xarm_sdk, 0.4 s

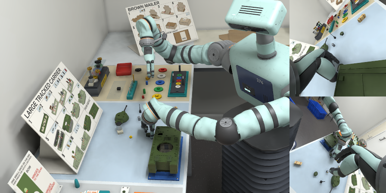R 392 -350 202, 0 0 -100, 53 85 0, 26, tips 12 20 104, 18 59 105, 4 59 106. L 503 -212 14, 0 0 -100, 2 100 0, 24, tips 12 -14 104, 12 -64 105, 5 -37 62. Base. Camera 1035 864 919, -38 -77 -52, -87 49 -9
right.set_servo_cartesian([391.8, -350.3, 202.3, -180.0, 0.0, 148.0])
right.set_gripper_position(274)
right.move_thumb(12.5, 20.4, 104.2)
right.move_index(17.6, 59.1, 104.9)
right.move_middle(3.8, 58.9, 105.6)
left.set_servo_cartesian([502.6, -211.8, 13.8, -180.0, -0.2, 178.6])
left.set_gripper_position(252)
left.move_thumb(12.3, -14.1, 104.3)
left.move_index(12.3, -64.4, 105.1)
left.move_middle(5.1, -36.8, 62.4)
base.move(0.0, 0.0, 0.0)

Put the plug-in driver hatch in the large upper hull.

right.set_servo_cartesian([391.8, -350.2, 202.3, -179.9, 0.0, 148.0])
right.set_gripper_position(277)
right.move_thumb(12.4, 20.1, 104.2)
right.move_index(17.5, 58.5, 104.7)
right.move_middle(3.8, 59.4, 104.8)
left.set_servo_cartesian([502.7, -211.6, 13.9, -180.0, -0.2, 178.6])
left.set_gripper_position(136)
left.move_thumb(12.4, -22.5, 104.3)
left.move_index(12.4, -56.9, 105.1)
left.move_middle(5.1, -36.8, 62.0)
base.move(0.0, -0.1, 0.0)
